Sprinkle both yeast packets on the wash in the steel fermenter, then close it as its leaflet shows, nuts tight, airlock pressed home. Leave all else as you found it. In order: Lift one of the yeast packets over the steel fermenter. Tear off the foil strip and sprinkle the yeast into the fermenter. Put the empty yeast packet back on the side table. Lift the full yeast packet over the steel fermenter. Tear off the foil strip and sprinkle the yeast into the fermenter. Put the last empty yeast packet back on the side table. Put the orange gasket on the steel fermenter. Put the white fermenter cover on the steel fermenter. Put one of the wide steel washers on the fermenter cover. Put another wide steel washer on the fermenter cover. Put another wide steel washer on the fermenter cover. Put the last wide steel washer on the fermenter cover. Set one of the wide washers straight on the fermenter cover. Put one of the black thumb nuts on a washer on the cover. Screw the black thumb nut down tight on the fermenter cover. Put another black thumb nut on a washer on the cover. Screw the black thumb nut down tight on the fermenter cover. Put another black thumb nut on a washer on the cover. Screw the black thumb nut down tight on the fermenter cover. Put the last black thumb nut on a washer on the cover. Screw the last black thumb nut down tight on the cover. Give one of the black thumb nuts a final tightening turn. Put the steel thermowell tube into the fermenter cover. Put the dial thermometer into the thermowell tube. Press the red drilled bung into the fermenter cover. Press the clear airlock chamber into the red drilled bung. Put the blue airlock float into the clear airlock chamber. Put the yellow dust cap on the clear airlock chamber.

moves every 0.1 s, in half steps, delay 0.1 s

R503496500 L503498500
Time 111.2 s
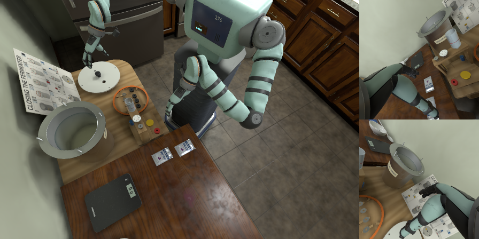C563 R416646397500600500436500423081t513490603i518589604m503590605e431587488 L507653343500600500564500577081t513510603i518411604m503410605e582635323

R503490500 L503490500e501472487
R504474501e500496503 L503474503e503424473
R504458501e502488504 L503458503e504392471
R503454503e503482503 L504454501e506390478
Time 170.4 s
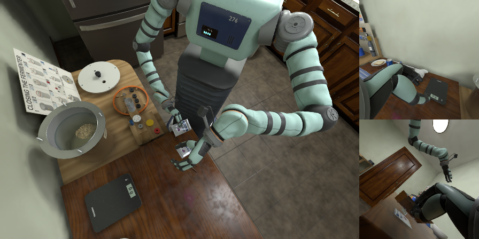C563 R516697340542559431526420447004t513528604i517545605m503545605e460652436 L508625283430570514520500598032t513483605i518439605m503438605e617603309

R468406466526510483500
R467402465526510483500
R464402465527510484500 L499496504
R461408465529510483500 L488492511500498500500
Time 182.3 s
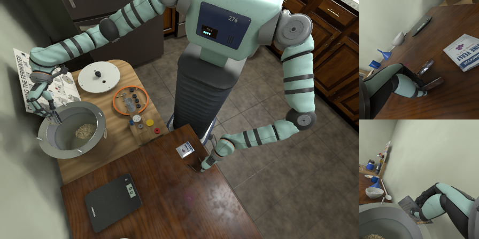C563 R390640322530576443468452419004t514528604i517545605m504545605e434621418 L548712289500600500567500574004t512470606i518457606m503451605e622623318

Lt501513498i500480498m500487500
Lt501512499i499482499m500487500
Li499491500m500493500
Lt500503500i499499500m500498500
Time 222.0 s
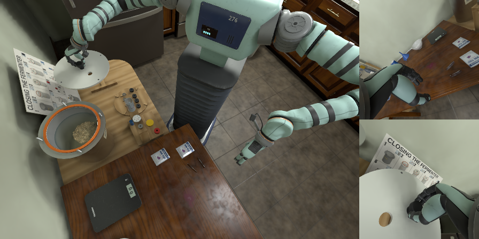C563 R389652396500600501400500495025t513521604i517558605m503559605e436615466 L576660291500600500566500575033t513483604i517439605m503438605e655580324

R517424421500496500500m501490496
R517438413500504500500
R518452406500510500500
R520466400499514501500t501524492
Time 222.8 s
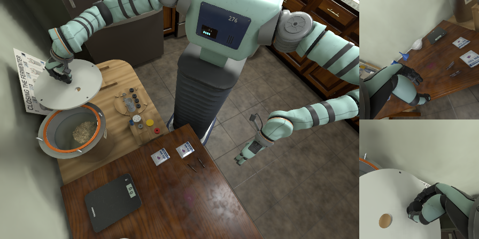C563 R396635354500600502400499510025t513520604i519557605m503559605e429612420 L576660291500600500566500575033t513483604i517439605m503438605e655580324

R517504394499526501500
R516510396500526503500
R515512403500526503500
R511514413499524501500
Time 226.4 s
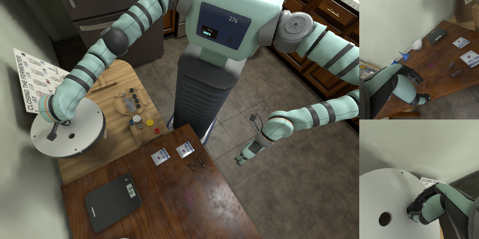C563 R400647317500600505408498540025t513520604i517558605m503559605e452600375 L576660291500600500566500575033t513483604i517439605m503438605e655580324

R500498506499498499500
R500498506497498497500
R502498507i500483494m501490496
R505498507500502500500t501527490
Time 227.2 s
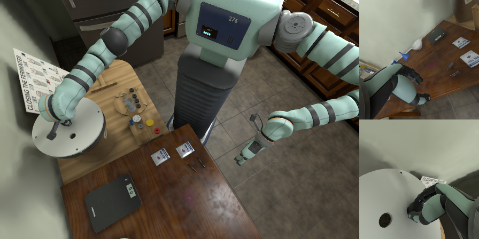C563 R400648317502600504408500540025t513520604i518557605m504559605e451601376 L576660291500600500566500575033t513483604i517439605m503438605e655580324

hold
Rt501526490i499484494
hold
hold
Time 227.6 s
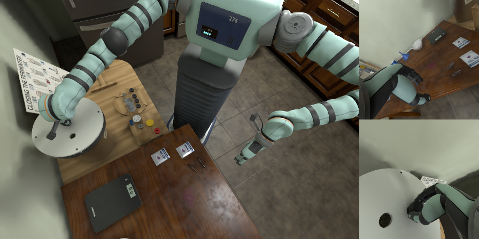C563 R400648317502600504408500540025t512520604i518557605m504559605e451601376 L576660291500600500566500575033t513483604i517439605m503438605e655580324

R502500504t502528490i499483494
R503508505t502529489i500482494m500489496
R503510505499498501500t502530488i500481494
R502508504i499482494
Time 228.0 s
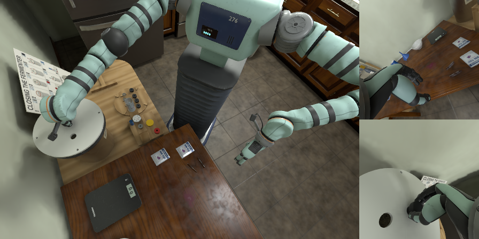C563 R400650317501600504408500540025t512520604i519557605m503559605e451602376 L576660291500600500566500575033t513483604i517439605m503438605e655580324

R502508504t502529489m501489496
R503508505t502527490i499483494
Rt502526491i500484495
Rt502525491m501490497
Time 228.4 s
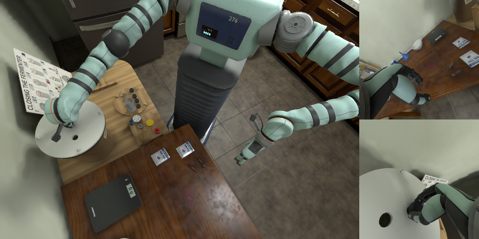C563 R400653317501600503408499539025t513520604i519557605m503559605e452603376 L576660291500600500566500575033t513483604i517439605m503438605e655580324

hold
Rt501524492i498485495
hold
Rt501523493i499486496m500491497
R502496504t500517495i500489497m500493497
Rt500506499i500496499m500498499
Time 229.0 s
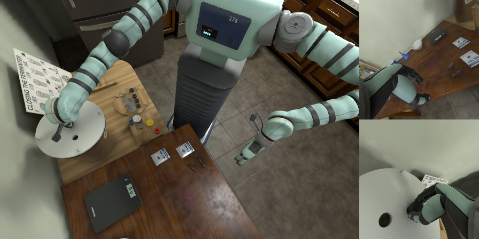C563 R400653317501600503408500539025t513520604i518557605m503559605e452603376 L576660291500600500566500575033t513483604i517439605m503438605e655580324

R502492504t500499500i500501500m500501500
R503490505i500501500m500501500
R503490505t500499500i500502500m500502500
Rt500498500i500502500m500503500
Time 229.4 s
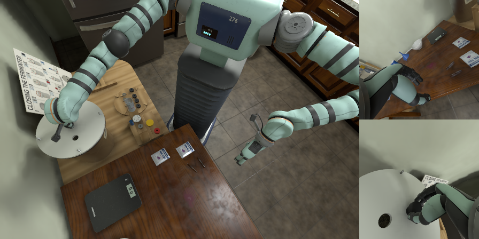C563 R400653317501600503408499539029t513518605i518559605m503560605e452602376 L576660291500600500566500575033t513483604i517439605m503438605e655580324

R502492504t500494500i500506500m500506500
R502482504t500490500i500511500m500510500
R502472504t500489500i500511500m500511500
R500460506m500506500
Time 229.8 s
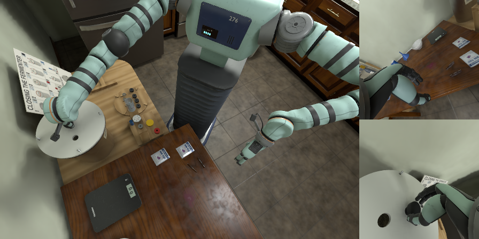C563 R400650317501600503408500539044t513511605i518567606m503568605e451602376 L576660291500600500566500575033t513483604i517439605m503438605e655580324

R502452507t500496500
R503458505t500499500
R502470504
R502482504
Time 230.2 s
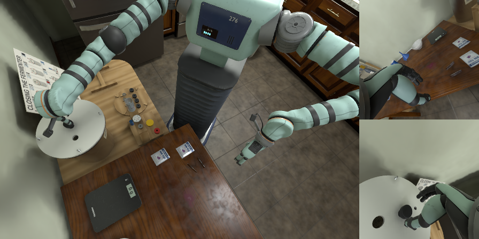C563 R400642318501600503408500539054t513506605i518572605m503572605e449600377 L576660291500600500566500575033t513483604i517439605m503438605e655580324

hold
hold
hold
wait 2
B498498506
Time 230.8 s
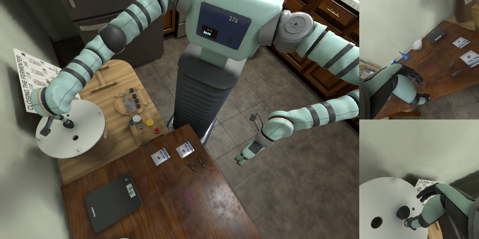C563 R400640318501600503408500539054t513506605i518572605m503572605e449599377 L576660291500600500566500575033t513483604i517439605m503438605e655580324

B494494515
B489489526
B485484536
R499496513499500499500 B482479546
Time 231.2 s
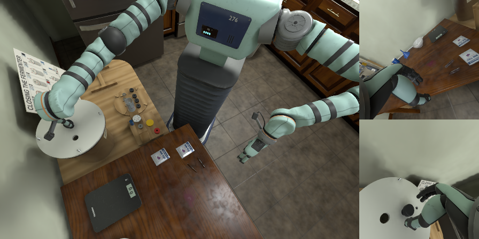C563 R404641313501600504406499535054t513506605i518572605m503572605e450600376 L581661295500600501562499578033t513483604i517439605m503438605e658580332

B479475554
B476473562
R499498504 B474470568
B472467573
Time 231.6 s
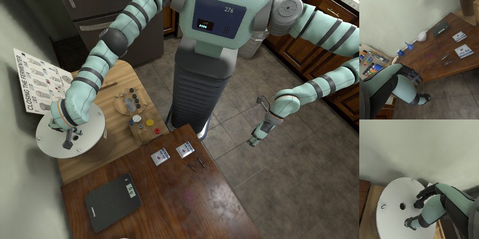C563 R416640303501600503402500520054t513506605i518572605m503572605e452599372 L594660314500600500549500587033t513483604i517439605m503438605e664580362

B471466576
B470465578
B470465578
B471466576
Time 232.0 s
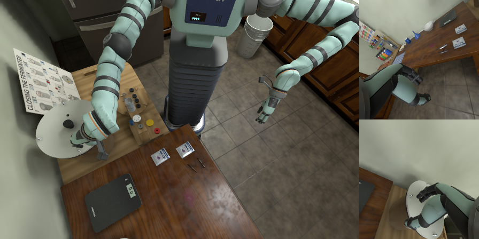C563 R437640292500600503400500496054t513506605i518572605m503572605e456599367 L608660343500600500527500596033t513483604i517439605m503438605e665580406

B472467573
B474469569
B476472563
B478475556
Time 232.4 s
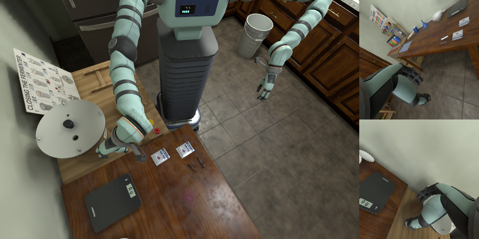C563 R459640286499600503403500474054t513506605i518572605m503572605e461599362 L614660373500600500505500600033t513483604i517439605m503438605e656580447

B481479548
B485483538
B489488528
B493493517
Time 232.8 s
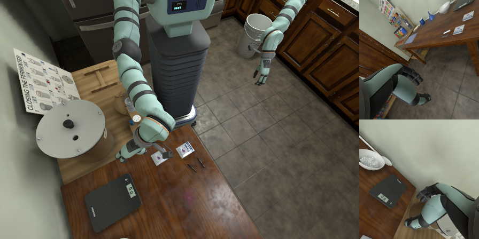C563 R475640284499600503409500459054t513506605i518572605m503572605e466599360 L614660395500600500489500599033t513483604i517439605m503438605e643580476

B497497507
hold
hold
hold
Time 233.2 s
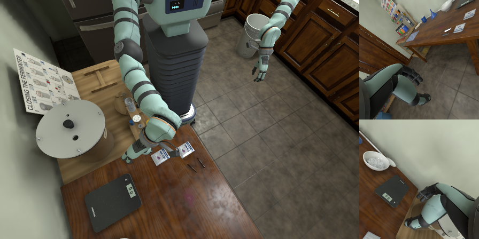C563 R478641284499600503410500457054t513506605i518572605m503572605e466599360 L614660398500600500487500599033t513483604i517439605m503438605e642580479

hold
hold
Ri499501500
Rt500496500i498506500m500490497
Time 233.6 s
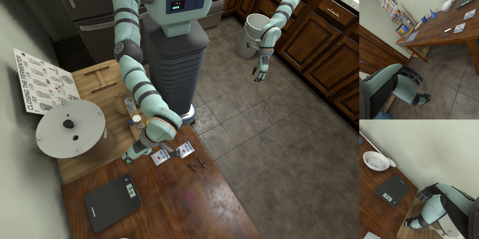C563 R478640284499600503410500457054t513506605i518572605m503572605e465599360 L614660398500600500487500599033t513483604i517439605m503438605e642580479

Rt500490500i497511500m501474485
Rt500486499i496514499m501469469
Rt500487498i496511498m502476466
Rm501489475
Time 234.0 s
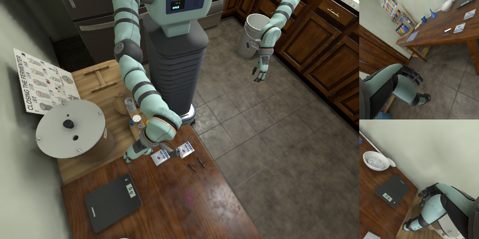C563 R478641284498600503410500457057t512495604i515586605m504543583e466599360 L614660398500600500487500599033t513483604i517439605m503438605e642580479

Ri499502499
Rm500498494
Rm500500496
Rm500500497
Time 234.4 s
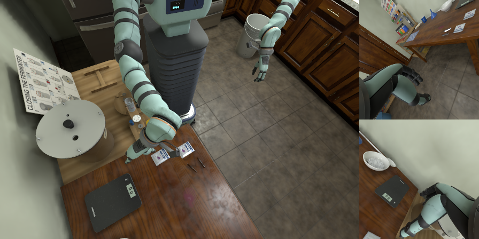C563 R478640284499600503410500457060t512489603i513587605m505536565e465599360 L614660398500600500487500599033t513483604i517439605m503438605e642580479

hold
hold
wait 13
R500506518500494500500t500507502i500498501
R499518537500488500500t501511499i500493500
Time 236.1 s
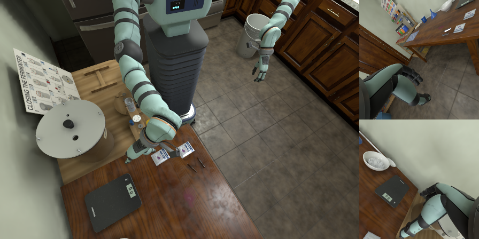C563 R478640284499600503410500457060t512489603i513588604m505537562e465599360 L614660398500600500487500599033t513483604i517439605m503438605e642580479

R497528557500480500500t500515493i500488493
R498538574500474500500t500514488i500488489
R499546588501468499500t500510488i500489487
R502552596501466499500t501511492i501490492e423570547
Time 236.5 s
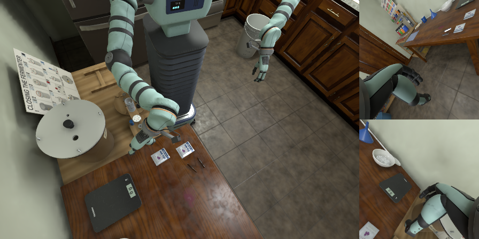C563 R478647295498600502417499444037t513505598i513574599m505537562e451615365 L614660398500600500487500599033t513483604i517439605m503438605e642580479

R502554599501466499500t501510497i501490497
R504554598501464499500t500507499i500496499
R504554598503464500500t500505499i501494498m500500499
R504554598503464500500t500498500i500498500m501500500
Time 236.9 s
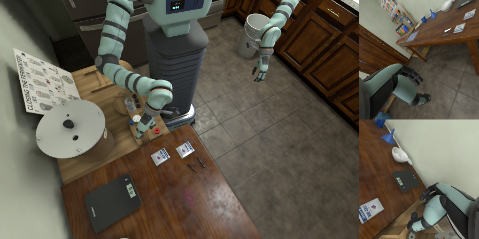C563 R479659315498600501434500424021t514516591i514563592m505537562e435628376 L614660398500600500487500599033t513483604i517439605m503438605e642580479

R502554596501464499500t501500500i500497500m500500501
R502554599501464499500t500501500m500500501e442512547
R502556599501464499500i500499500e444504544
R498556598501464499500t500508498i501490497m500500498
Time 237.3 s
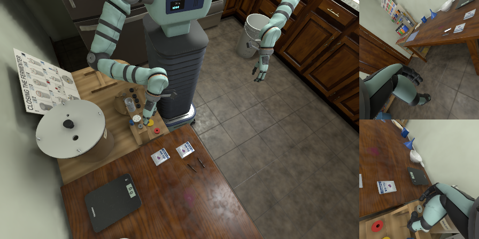C563 R480671336498600500457500410018t514517591i514560591m505537563e422634387 L614660398500600500487500599033t513483604i517439605m503438605e642580479

R490554595503464500500t500501500i500499500m500500499
R481554593503464500500i500502501
R469552591501464499500m500500501e437470540
R457550587501464499500e435458536
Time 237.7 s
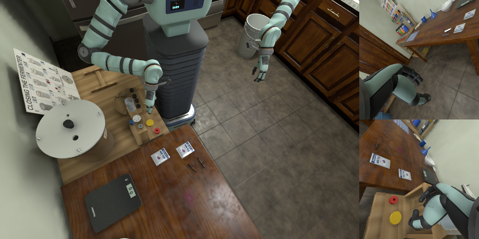C563 R478685360498600500487500401014t514520590i514558591m505537562e406631399 L614660398500600500487500599033t513483604i517439605m503438605e642580478

R445548582501466499500e435450536
R436548577501468499500e440444534
R427542569501470499500e445438534
R420540562501472499500e451436531
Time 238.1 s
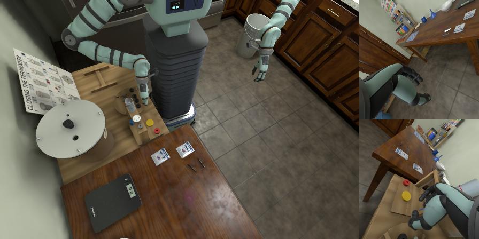C563 R467695375499600500510500400016t514519590i514559592m505537562e396623405 L614660398500600500487500599033t513483604i517439605m503438605e642580478

R412536556499474499500e459436528
R409532553499474499500
R408532552501474499500
R409532550501476499500
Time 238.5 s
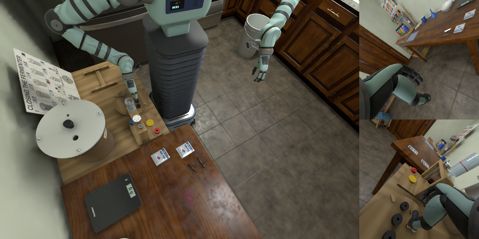C563 R446704389499600500533500405016t514519590i514559592m505537562e385607414 L614660398500600500487500599033t513483604i517439605m503438605e642580478

R420528544500478500500
R431524538500480500500
R448516528500486500500
R466510520500490500500
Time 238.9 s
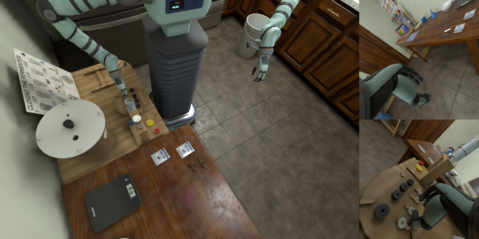C563 R430710398500600500546500411016t514519590i514559592m505537562e383603418 L614660398500600500487500599033t513483604i517439605m503438605e642580478

R484504509
hold
R500496500
hold
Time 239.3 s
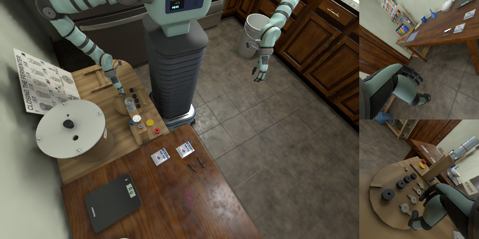C563 R426712401500600500550500413016t514519590i514559592m505537562e382602420 L614660398500600500487500599033t513483604i517439605m503438605e642580478

hold
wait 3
R503498497
R504498496
hold
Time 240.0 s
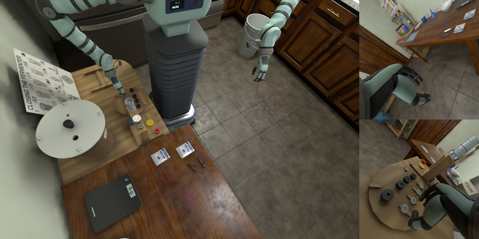C563 R426712400500600500550500413016t514519590i514559592m505537562e382602420 L614660398500600500487500599033t513483604i517439605m503438605e642580478

hold
R501500501
R506512505e504514496
R509524508
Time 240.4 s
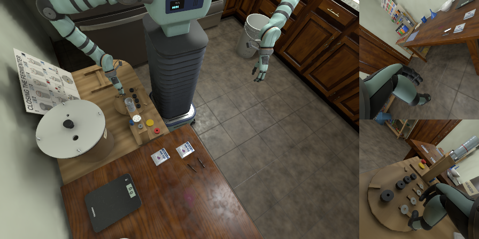C563 R427713400500600500550500413016t514519590i514559592m505537562e383603419 L614660398500600500487500599033t513483604i517439605m503438605e642580478

R509530508
R507530507
R504528504
R500524503
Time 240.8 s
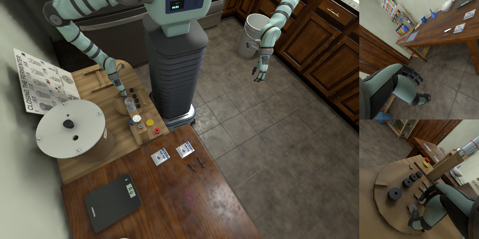C563 R428720401500600500550500413016t514519590i514559592m505537562e384609420 L614660398500600500487500599033t513483604i517439605m503438605e642580478

R499512501
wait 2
Rt500503500i500497500
Rt501505500i500495500
hold
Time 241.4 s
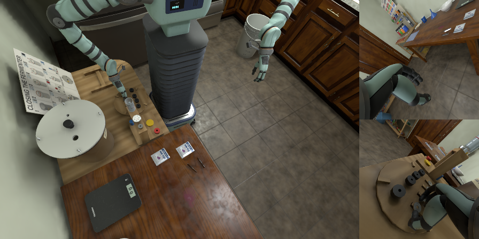C563 R428722401500600500550500413014t514521591i514558592m505537562e385612421 L614660398500600500487500599033t513483604i517439605m503438605e642580478

Ri501495500
Ri501495500
Ri500497500
Rt500500499i500498499m500500499
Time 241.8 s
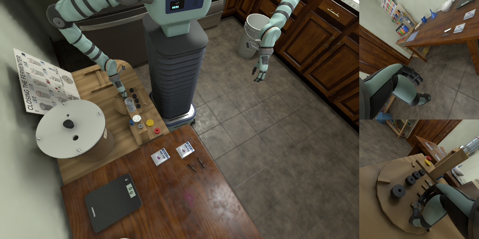C563 R428722401500600500550500413009t515523591i515553592m505537562e385612421 L614660398500600500487500599033t513483604i517439605m503438605e642580478

Rt500502498i501497498m500500497
R500496500i501497498
R500482500t500504498i501495498m500500497
R500462500t500504499m500500497
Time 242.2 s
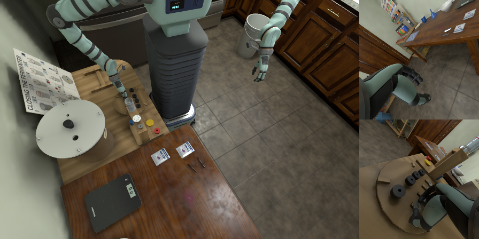C563 R428722401500600500550500413009t515524590i515554592m505537560e384611421 L614660398500600500487500599033t513483604i517439605m503438605e642580478

R499440489501506499500
R497424476500512500500m500500497
R498414460500518500500
R496410448500524500500e500418465
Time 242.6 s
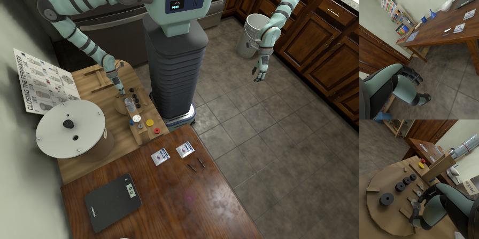C563 R428710399500600501546500411009t515524591i515553592m505537557e382601419 L614660398500600500487500599033t513483604i517439605m503438605e642580478

R494410441499526499500m500501498e509416460
R495408439499526499500
R495406439500528500500
R497408441500528500500
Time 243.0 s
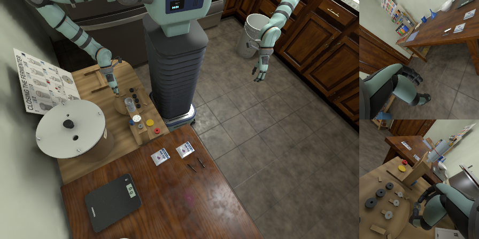C563 R427691386500600500529500404009t515523591i515553592m505537554e384583411 L614660398500600500487500599033t513483604i517439605m503438605e642580478

R494408441499526499500
R494408441499526499500
R494408441499528501500
R486410441499528501500
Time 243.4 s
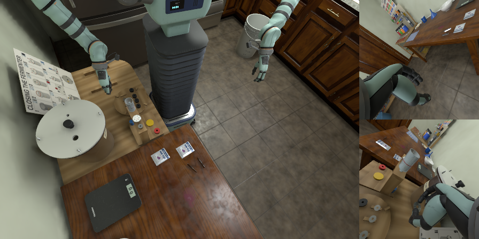C563 R425671373501600501508501400009t515523591i515553592m505538554e390562406 L614660398500600500487500599033t513483604i517439605m503438605e642580478

R470418441500530500500
R454430440500534500500
R433448443497534500500
R415466448497532500500
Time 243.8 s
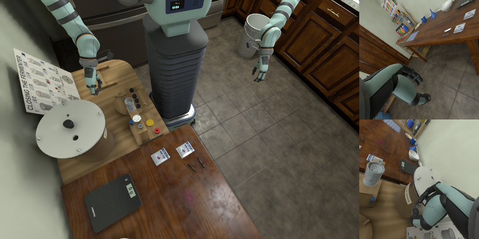C563 R417652358500600501481501402009t515523591i515553592m505538554e401542407 L614660398500600500487500599033t513483604i517439605m503438605e642580478

R403482456500530500500
R400492461500528500500
R409498469499526501500e502510483
R422500476499522501500
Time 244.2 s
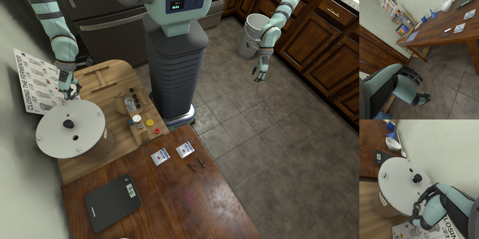C563 R399649349501600500462501407009t515523591i515553592m505538554e402542407 L614660398500600500487500599033t513483604i517439605m503438605e642580478

R442500483500516503500
R463498488500510503500
R481496497
R493496502499502501500
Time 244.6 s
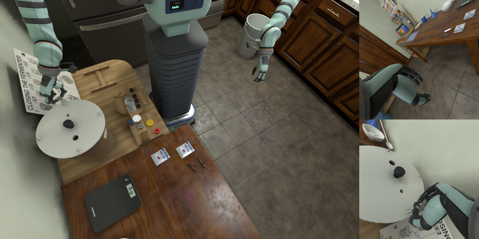C563 R386650344501600500450501413009t515523591i515553592m505538554e403544403 L614660398500600500487500599033t513483604i517439605m503438605e642580478

R500498503
hold
hold
hold
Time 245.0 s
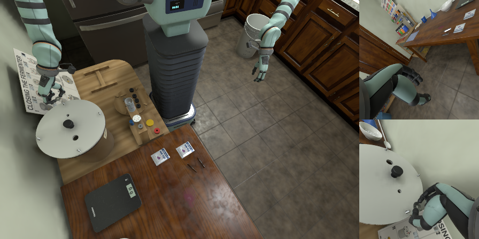C563 R386650344500600500450500413009t515523591i515553592m505538554e402544403 L614660398500600500487500599033t513483604i517439605m503438605e642580478

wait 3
R499496504
hold
R499496504
hold
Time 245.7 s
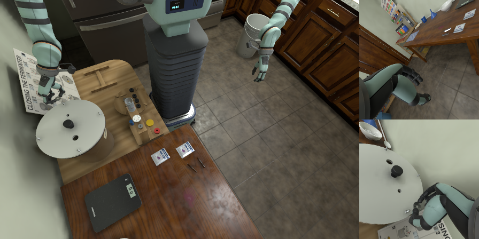C563 R386650344500600500450500413009t515523591i515553592m505538554e402544403 L614660398500600500487500599033t513483604i517439605m503438605e642580478

hold
R502510504
R502524504
R500526503
